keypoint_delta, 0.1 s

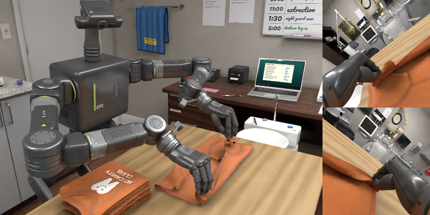R 118 497 706, 31 93 -22, 76 -38 -52, 0, tips 13 42 125, 22 51 126, 1 51 126, -13 47 122, -27 49 109. L 238 462 969, 32 92 -21, -76 38 52, 0, tips 14 -43 124, 22 -48 125, 4 -52 126, -12 -47 122, -27 -49 109. Base. Camera 543, -1 34 94, 100 2 0

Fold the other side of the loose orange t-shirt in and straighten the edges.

R497507502507497496506495497t507538479i497477488m503489494r500500500l500501500 L484519511506498496506496496t506464480i497521490m501513494r500499500l500500500 B500500500
